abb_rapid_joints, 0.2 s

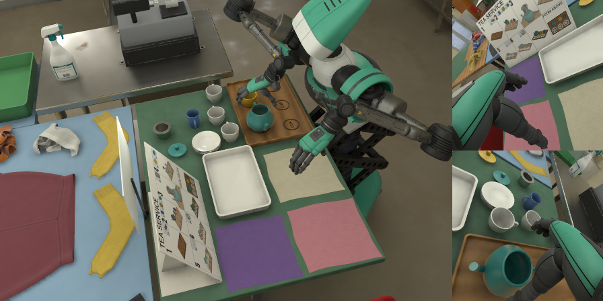R joints 142 29 -102 135 93 -100 135, 373 -69 131, -1 0 -100, 81 -59 -1, 96, tips 15 -24 116, 21 117 117, 4 118 119, -12 118 114, -28 112 97. L joints 98 103 -49 136 94 -82 35, 399 332 213, 0 1 -100, -100 0 0, 96, tips 15 12 123, 21 -106 124, 4 -106 125, -13 -107 122, -28 -104 102. Torso joints 143. Base. Camera 968 1095 1282, -24 -64 -73, -90 43 -7
T_ROB_R: MoveAbsJ [142.2,29.4,-101.6,135.2,93.5,-100.1,135.5], vmax, fine, tool0;
T_ROB_R: g_MoveTo 96.0;
T_ROB_R: Set_thumb [14.9,-24.3,115.7];
T_ROB_R: Set_index [21.1,117.3,117.1];
T_ROB_R: Set_middle [3.6,117.6,118.5];
T_ROB_R: Set_ring [-12.4,118.3,114.4];
T_ROB_R: Set_little [-27.6,111.8,96.9];
T_ROB_L: MoveAbsJ [97.8,103.0,-48.9,135.5,94.3,-81.9,35.4], vmax, fine, tool0;
T_ROB_L: g_MoveTo 96.0;
T_ROB_L: Set_thumb [15.1,12.0,123.1];
T_ROB_L: Set_index [21.1,-105.7,124.2];
T_ROB_L: Set_middle [4.0,-106.2,125.3];
T_ROB_L: Set_ring [-12.5,-106.9,121.6];
T_ROB_L: Set_little [-28.1,-104.4,102.2];
Set_torso [143.4];
Set_base [0.0,0.0,0.0];

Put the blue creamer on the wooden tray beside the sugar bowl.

T_ROB_R: MoveAbsJ [141.4,33.9,-103.8,134.1,89.4,-99.2,129.6], vmax, fine, tool0;
T_ROB_R: Set_thumb [14.9,-13.3,122.7];
T_ROB_R: Set_index [21.1,105.3,124.2];
T_ROB_R: Set_middle [3.6,105.6,125.5];
T_ROB_R: Set_ring [-12.4,107.3,121.4];
T_ROB_R: Set_little [-27.6,100.8,104.9];
T_ROB_L: MoveAbsJ [97.8,102.9,-48.8,135.5,94.3,-81.9,35.4], vmax, fine, tool0;
